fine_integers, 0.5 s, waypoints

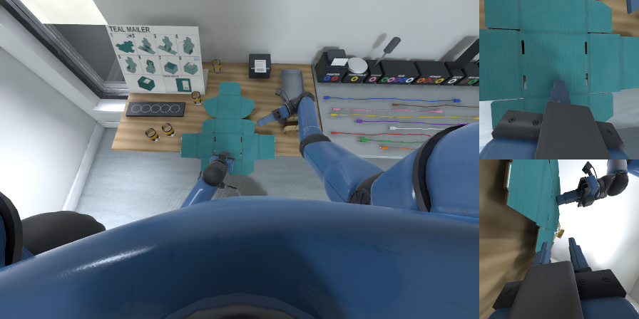R 532 -158 867, -24 94 -26, -56 8 82, 38. L 418 9 794, 64 -24 -73, -35 -94 0, 0. Base. Camera 86 -7 1562, 37 -5 -93, -12 -99 0
53185,-15764,86689,-9220,21655,17889,3800,41786,922,79382,27599,-4971,10866,0,0,0,0

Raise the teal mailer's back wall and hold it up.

53207,-15767,86698,-9217,21657,17897,3800,42138,878,78284,27606,-4972,10847,153,-24,7,1
